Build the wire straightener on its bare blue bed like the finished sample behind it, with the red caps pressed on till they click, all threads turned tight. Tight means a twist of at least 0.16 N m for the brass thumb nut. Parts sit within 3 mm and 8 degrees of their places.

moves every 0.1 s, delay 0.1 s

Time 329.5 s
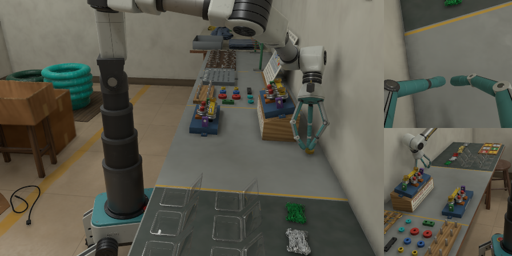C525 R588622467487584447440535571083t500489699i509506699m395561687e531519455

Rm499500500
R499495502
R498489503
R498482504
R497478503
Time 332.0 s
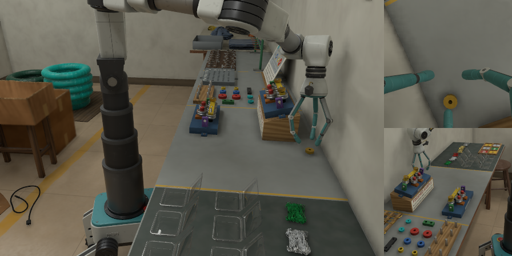C525 R592621476499598480453517587060t500469700i527516699m459524699e524516438

Rm510494500
Rm510494500
R501501504502501500500t500503499i496498499m502498499
R504506509505502499500t500509498i489493497m507496498
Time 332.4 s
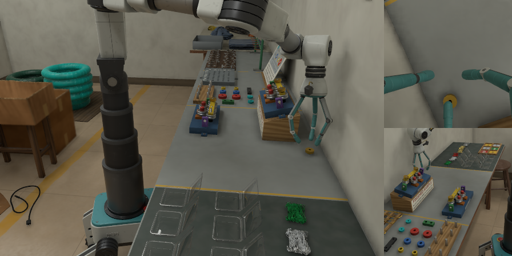C525 R593621476499598481454517587051t500470699i526515699m470517699e524516438

R509513516509503497500t500499500i501501500m503498500
R513520522514505495500m502499501
R513522523515505494500i506504502
R510521519512504495500i502501501
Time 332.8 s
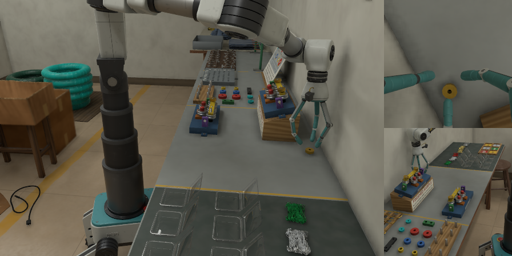C525 R597627483502600493458507591049t500469699i527516699m473516699e524520439

R506515512507502497500
R502508506
hold
hold
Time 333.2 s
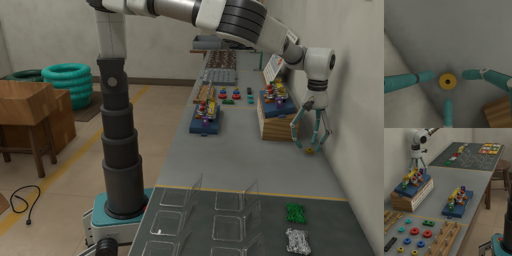C525 R599631486505600500460502592050t500469699i527516700m472516699e523523439

hold
hold
R500505501t500504500i496497500m504498500
R500511501e503505507
R500513501t500504500i495497500m504498500
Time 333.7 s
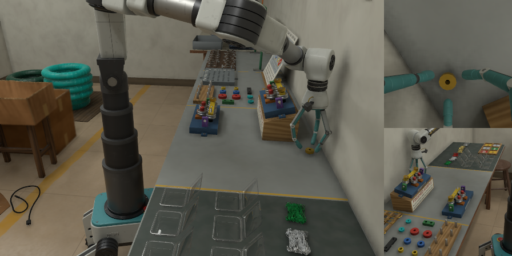C525 R599632486505600500460502592045t500471699i525514700m475515699e524524440

R500509501t500504500i495498500m504498500
Rt500504500i495498500m504498500
Rt500504500i495497500m504498500
Rt500504500i496497500m504498500
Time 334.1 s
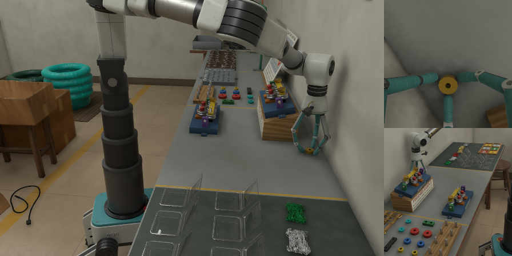C525 R599635486505600500460502592033t500477699i519511700m480512699e524525441

Rt500504500i496497500m503498500
Rt500504500i495497500m503498500
Rt500499500i499500500m499500500
Rt500506498i491495496m508495497
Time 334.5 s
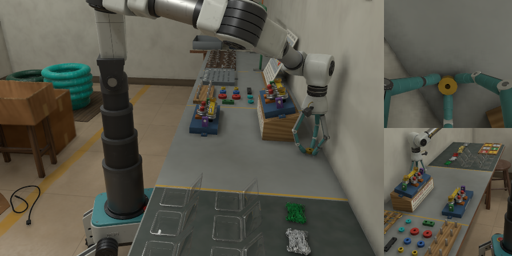C525 R599635486505600500460502592027t500480700i516509700m482510700e524525441

Rt500514495i482490492m518490493
Rt500520493i476486489m525486490
Rt500518494i477487490
hold
